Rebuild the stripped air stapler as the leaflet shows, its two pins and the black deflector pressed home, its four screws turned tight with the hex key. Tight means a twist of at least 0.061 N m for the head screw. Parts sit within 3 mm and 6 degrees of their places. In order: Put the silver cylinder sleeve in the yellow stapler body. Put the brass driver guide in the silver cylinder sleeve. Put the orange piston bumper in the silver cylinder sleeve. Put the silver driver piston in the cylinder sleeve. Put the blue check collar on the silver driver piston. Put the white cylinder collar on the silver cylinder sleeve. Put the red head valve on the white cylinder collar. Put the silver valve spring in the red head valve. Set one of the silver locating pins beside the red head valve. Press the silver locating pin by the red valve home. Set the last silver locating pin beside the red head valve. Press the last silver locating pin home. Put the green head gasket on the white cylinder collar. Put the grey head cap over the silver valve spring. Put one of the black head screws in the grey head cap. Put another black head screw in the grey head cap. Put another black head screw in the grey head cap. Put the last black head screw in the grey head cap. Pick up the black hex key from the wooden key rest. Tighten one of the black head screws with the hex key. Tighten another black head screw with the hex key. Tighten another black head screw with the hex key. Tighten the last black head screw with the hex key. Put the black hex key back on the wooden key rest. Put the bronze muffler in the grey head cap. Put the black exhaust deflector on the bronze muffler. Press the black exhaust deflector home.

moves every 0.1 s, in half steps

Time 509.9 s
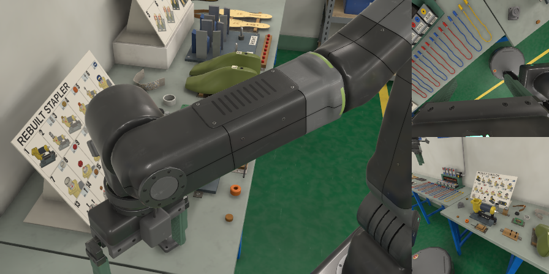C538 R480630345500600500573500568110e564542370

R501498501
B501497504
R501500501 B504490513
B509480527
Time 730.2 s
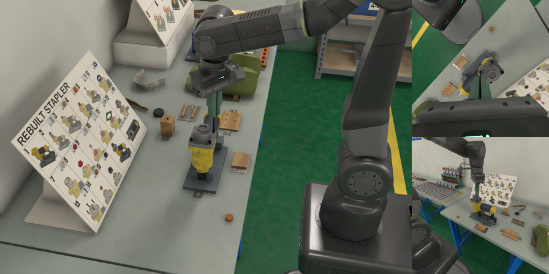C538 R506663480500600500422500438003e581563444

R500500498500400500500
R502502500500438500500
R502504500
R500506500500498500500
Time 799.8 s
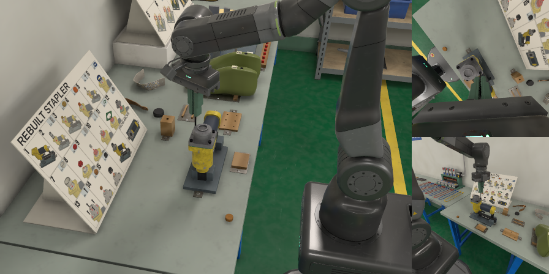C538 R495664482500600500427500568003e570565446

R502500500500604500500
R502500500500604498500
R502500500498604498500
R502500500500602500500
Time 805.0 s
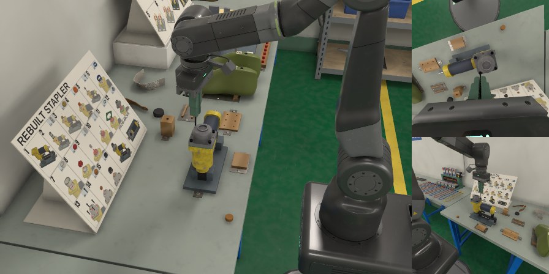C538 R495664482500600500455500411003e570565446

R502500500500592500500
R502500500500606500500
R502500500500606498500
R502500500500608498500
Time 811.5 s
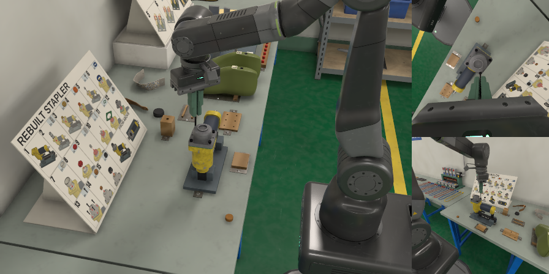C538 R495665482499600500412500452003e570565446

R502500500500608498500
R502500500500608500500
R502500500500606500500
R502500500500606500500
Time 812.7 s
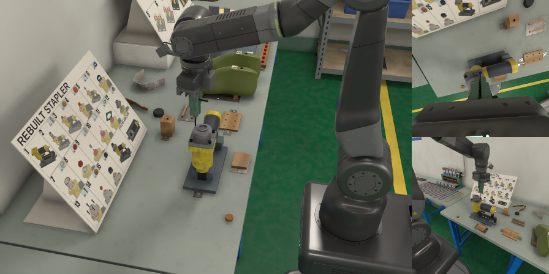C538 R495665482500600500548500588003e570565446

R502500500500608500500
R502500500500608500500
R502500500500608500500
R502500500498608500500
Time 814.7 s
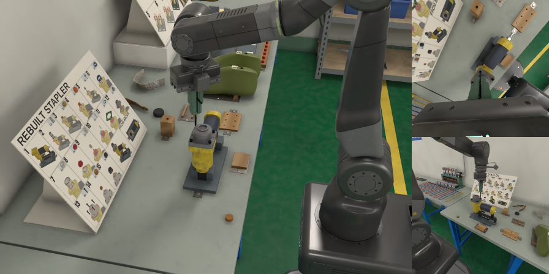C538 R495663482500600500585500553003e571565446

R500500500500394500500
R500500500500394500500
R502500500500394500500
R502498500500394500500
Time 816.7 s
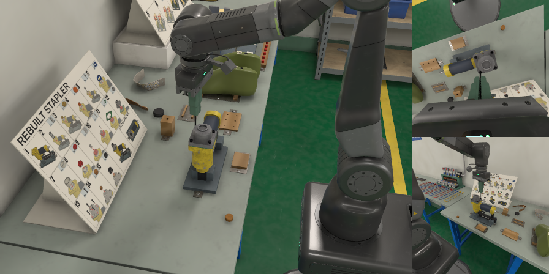C538 R495664482500600500459500409003e570565446

R502506500500500500500
hold
hold
R502500500
hold
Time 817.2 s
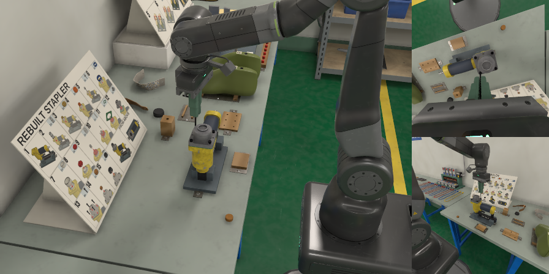C538 R495665482500600500459500409003e569565446

R502500500500506500500
R502500500500546500500
R502500500500588500500
R502500500500604500500
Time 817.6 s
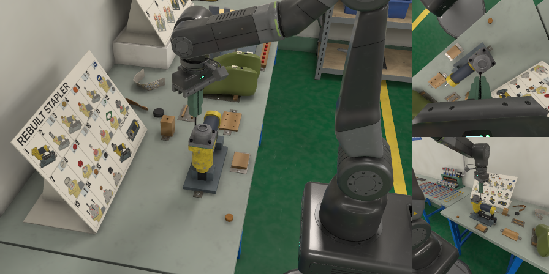C538 R495665482500600500424500435003e570565446

R502500500500606500500
R502500500500606500500
R502500500500608500500
R502500500500608500500
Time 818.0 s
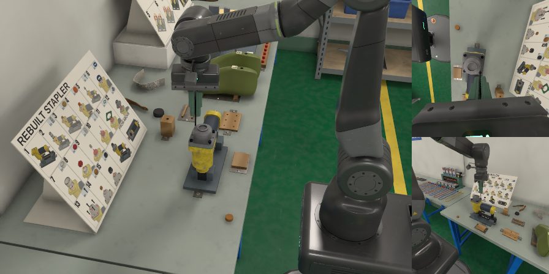C538 R495665482499600500400499501003e570565446

R502500500500608498500
R502500500500608498500
R502500500500608500500
R502500500500606500500
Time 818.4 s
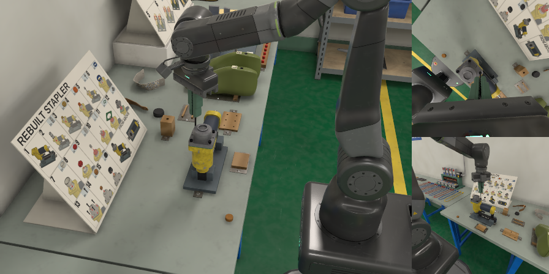C538 R495665482500600500441500581003e570565446

R502500500500606500500
R502500500500608500500
R502500500500608500500
R502500500498608500500
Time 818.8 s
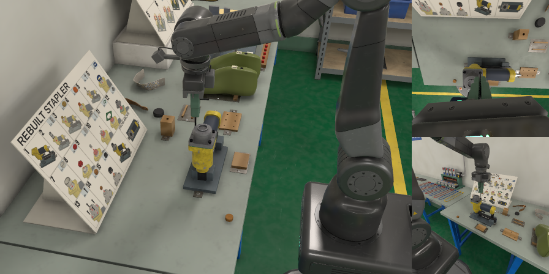C538 R495665482500600500519500598003e570565446

R502500500498608500500
R502500500500608498500
R502500500500608498500
R502500500500606500500
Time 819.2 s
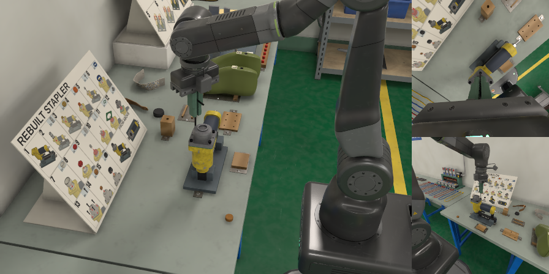C538 R495665482500600500585500553003e570565446

R502500500500606500500
R502500500500608500500
R502500500500608500500
R502500500500608500500
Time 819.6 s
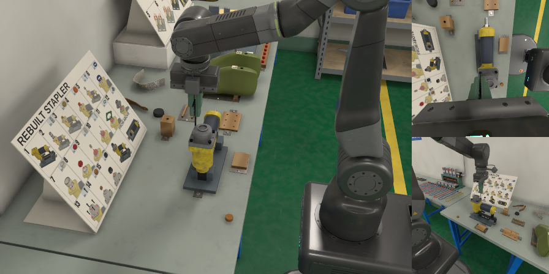C538 R495665482500600500599500484003e570565446

R502500500500608500500
R502500500500608500500
R502498500500598500500
R502492500500554500500
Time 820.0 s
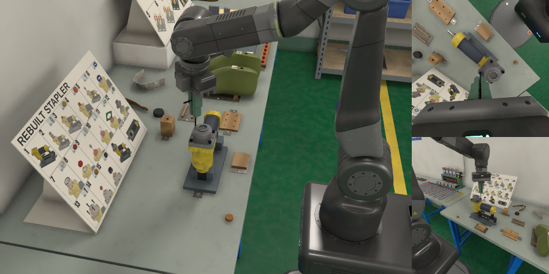C538 R495665482500600500553500415003e570565446

R502486500500500500500
R502488500500448500500
R502496500500412500500
R502500500500396500500
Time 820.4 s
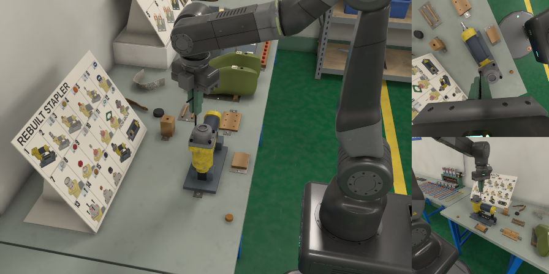C538 R495663482500600500585500447003e570565446

R502500500500394500500
R500500498500394500500
R500500498500394500500
R502498500500394500500
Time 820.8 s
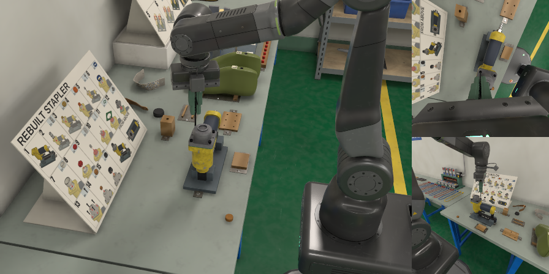C538 R495663482500600500597500526003e570565446

R502498500500394500500
R502500500500394500500
R502500500500394500500
R502500500500394500500
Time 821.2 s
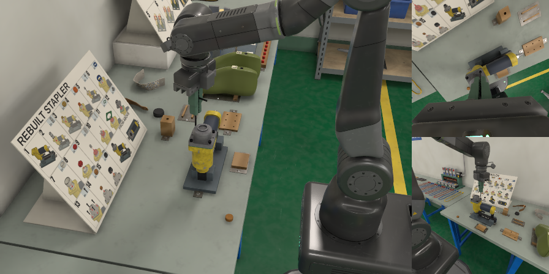C538 R495663482500600500556500583003e570565446

R500498500500394500500
R500500500500394500500
R502500500500394500500
R502498500500394502500
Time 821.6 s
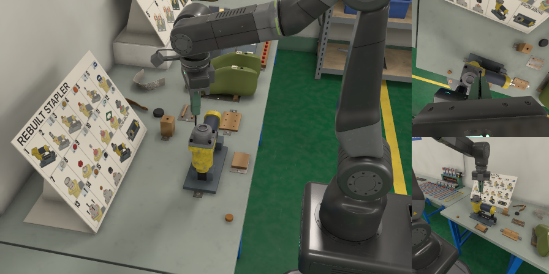C538 R495663482500600500479500598003e570565446

R502498500500394502500
R502500500502394500500
R500500500502394500500
R500500500500394500500
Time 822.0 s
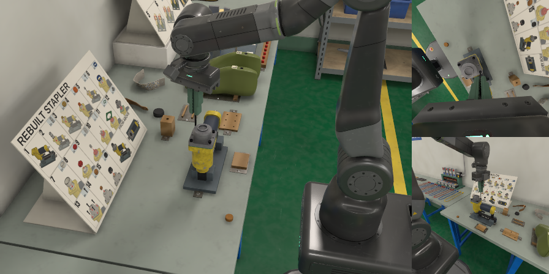C538 R495663482500600500410500543003e570565446

R502498500500394500500
R502498500500394500500
R502500498500394500500
R500500498500394500500
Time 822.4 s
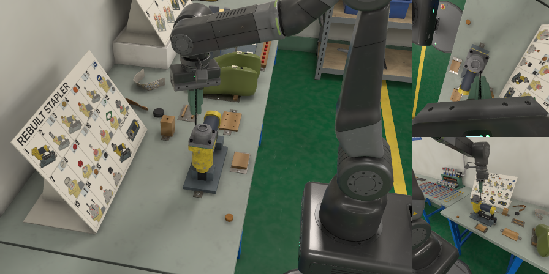C538 R495663482500600500407500464003e570565446

R500500500500394500500
R502498500500394500500
R502500500500402500500
R502502500500440500500
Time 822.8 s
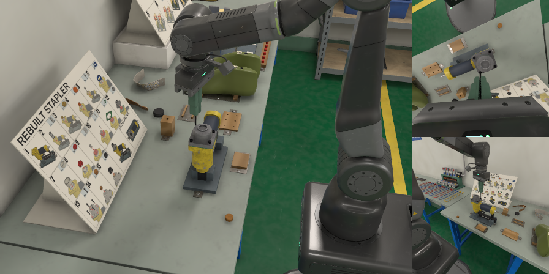C538 R495664482500600500456500410003e570565446

R502504500500478500500
R502506500
R502506500
R502504500
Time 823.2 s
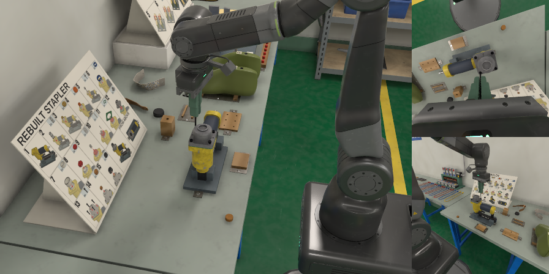C538 R495665482500600500460500408003e570565446

hold
hold
R502500500500546500500
R502500500500592500500
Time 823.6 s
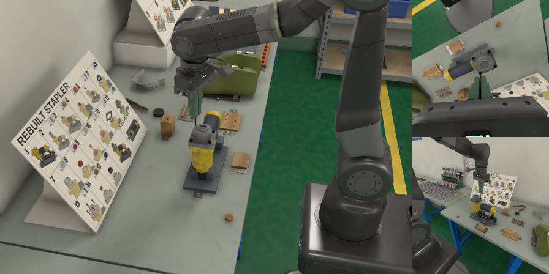C538 R495665482500600500439500421003e570565446

R502500500500606500500
R502500500500608500500
R502500500500608500500
R502500500500608500500
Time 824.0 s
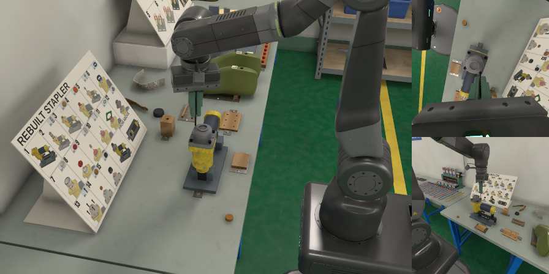C538 R495665482500600500400500491003e570565446

R502500500500608500500
R502500500500606500500
R502500500500606500500
R502500500498608498500
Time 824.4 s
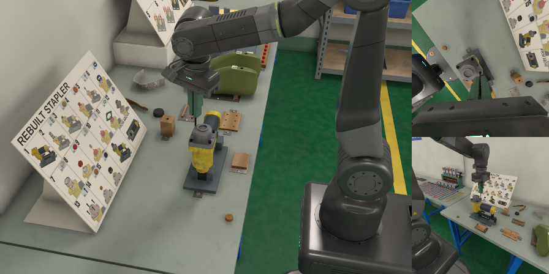C538 R495665482499600500426499567003e570565446

R502500500498608498500
R502500500500608500500
R502500500500608500500
R502500500500608500500
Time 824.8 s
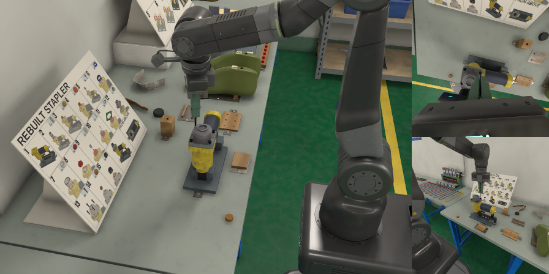C538 R495665482499600500499500600003e570565446

R502500500500608498500
R502500500500606500500
R502500500500606500500
R502500500500608500500
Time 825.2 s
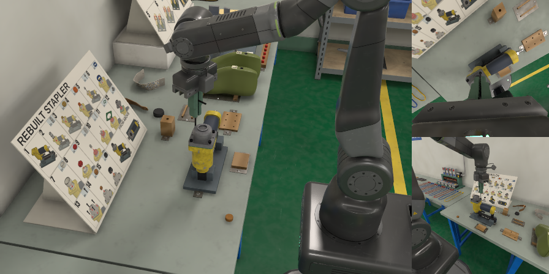C538 R495665482500600500572500569003e570565446

R502500500498608500500
R502500500498608500500
R502500500500608500500
R502500500500608500500
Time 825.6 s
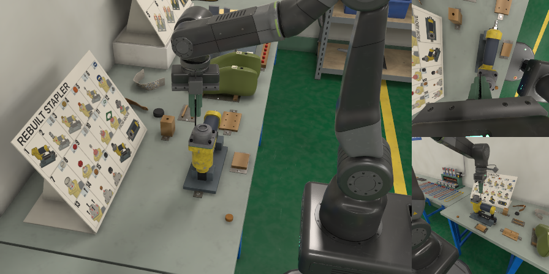C538 R495665482500600500600500493003e570565446

R502500500500608500500
R502500500500606500500
R502500500500606500500
R502498500500600500500
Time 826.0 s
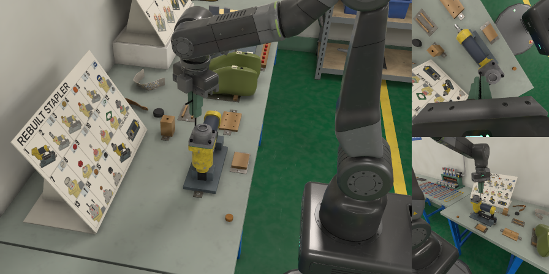C538 R495665482500600500564500423003e570565446

R502492500500554500500
R502486500500500500500
R502490500500448500500
R502496500500412500500
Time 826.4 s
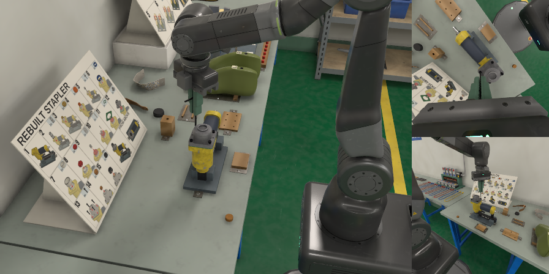C538 R495663482500600500573500432003e570565446

R500500500500396500500
R500500500500394500500
R502500500500394500500
R502498500500394500500
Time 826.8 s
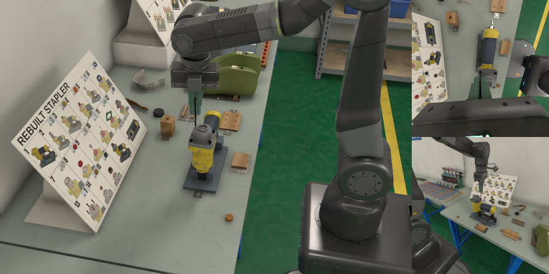C538 R495663482500600500600500506003e570565446

R502498500500394500500
R502500500502394500500
R502500500502394500500
R502498498500394500500
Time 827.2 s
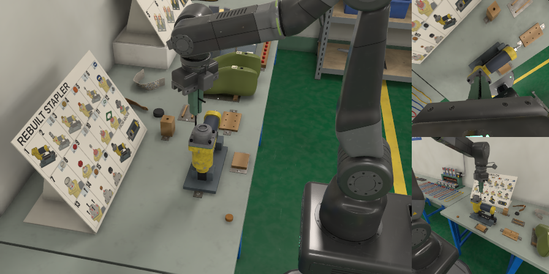C538 R495663482500600500564500577003e570565446

R500498498500394500500
R500500500500394500500
R502500500500394500500
R502500500500394500500
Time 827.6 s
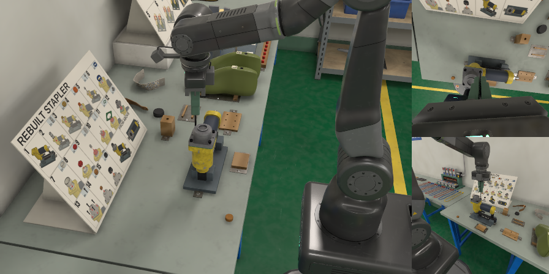C538 R495663482500600500489500599003e570565446

R502500500500394500500
R500500500500394500500
R500498500500394500500
R502498500502394500500
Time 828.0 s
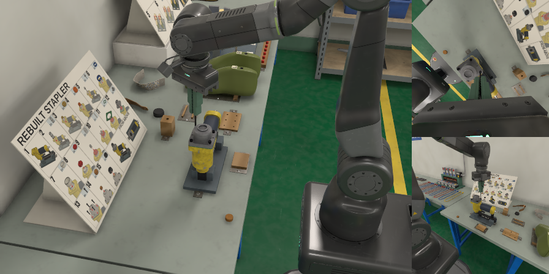C538 R495663482500600500420501560003e570565446

R502500500500394502500
R502500500500394502500
R502498500500394500500
R502498498500394500500
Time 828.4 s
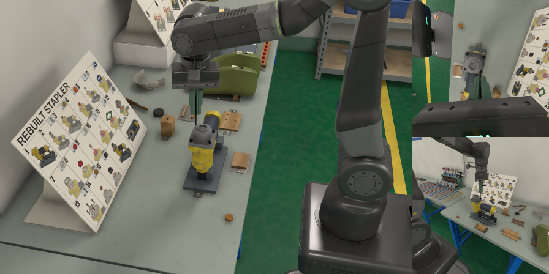C538 R495663482500600500401500483003e570565446

R500500500500394500500
R500500500500394500500
R502500500500394500500
R502500500500402502500
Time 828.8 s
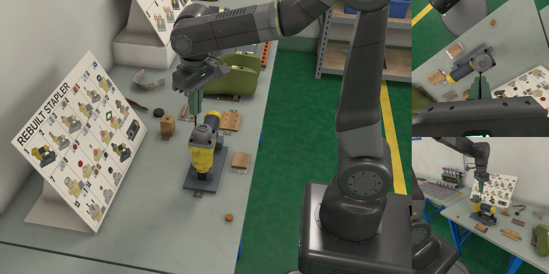C538 R495664482500600500444500417003e570565446

R502500500500440502500
R502504500500478500500
R500506498
R500506498
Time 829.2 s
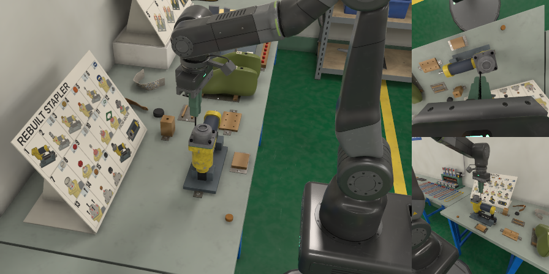C538 R495665482500600500460500408003e570565446

R502504500
hold
hold
R502500500500544500500
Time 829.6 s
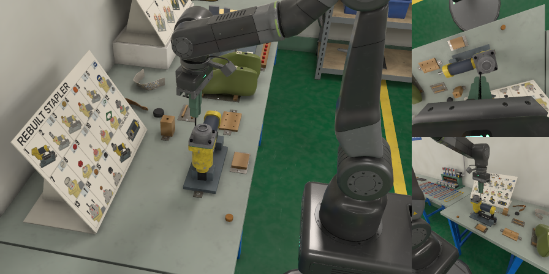C538 R495665482500600500460500408003e570565446

R502500500500586500500
R502500500500600500500
R502500500500602498500
R502500500500602498500
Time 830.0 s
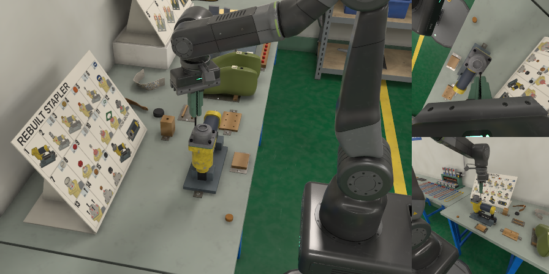C538 R495665482500600500410500457003e570565446

R502498500500594500500
R502492500500550500500
R502486500500500500500
R502490500500452500500
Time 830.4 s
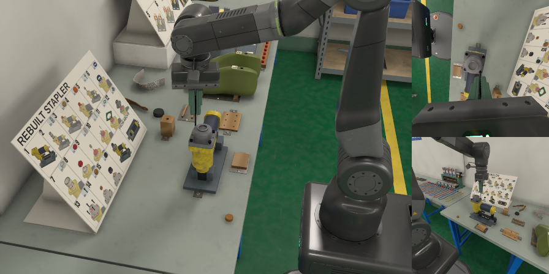C538 R495663482500600500401500489003e570565446

R502496500500420500500
R500500500500406500500
R500500500500404500500
R502500498500406500500
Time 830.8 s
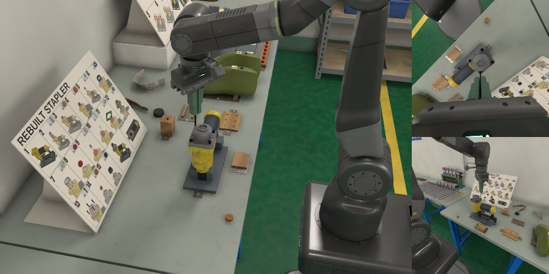C538 R495663482500600500432500427003e570565446

R502500498500412500500
R502502500500444502500
R502504500
R502506500500498500500
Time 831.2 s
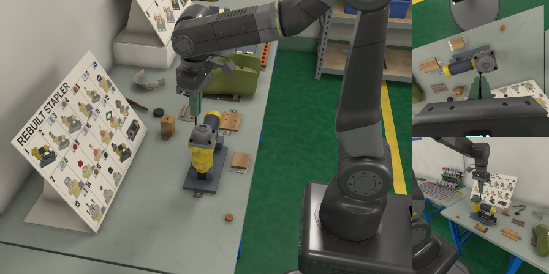C538 R495664482500600500460500409003e570565446

R500506500
R500504500
hold
R502500500
hold
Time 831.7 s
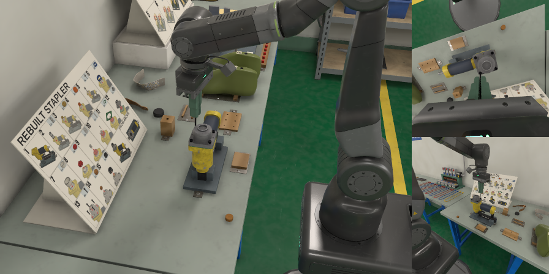C538 R495665482500600500460500409003e569565446

R502500500500506500500
R502500500500544500500
R502500500500582500500
R502498500500598500500
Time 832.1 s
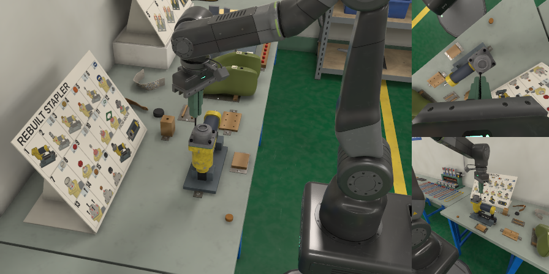C538 R495665482499600500426500433003e570565446

R502498500500602498500
R502498500500602498500
R502500500500602500500
R502500500500602500500
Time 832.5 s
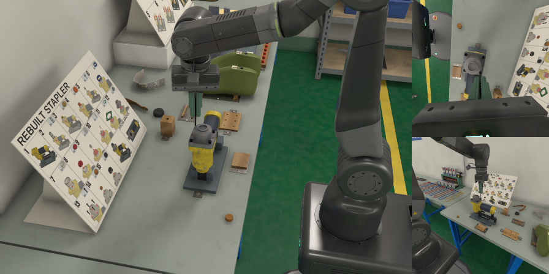C538 R495665482499600500400499505003e570565446

R502498500500602500500
R502498500500602498500
R502500500500602498500
R502500500500602500500
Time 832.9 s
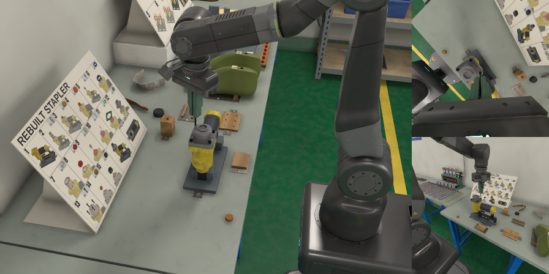C538 R495665482500600500426500567003e569565446

R502498500500602500500
R502498500500602500500
R502498500500602498500
R502498500500602500500
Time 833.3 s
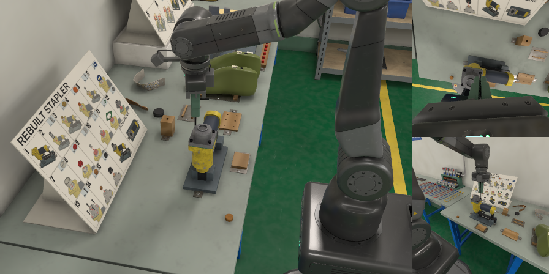C538 R495665482500600500504500600003e569565446

R502498500500602500500
R502498500500602500500
R502498500500602500500
R502500500500602500500
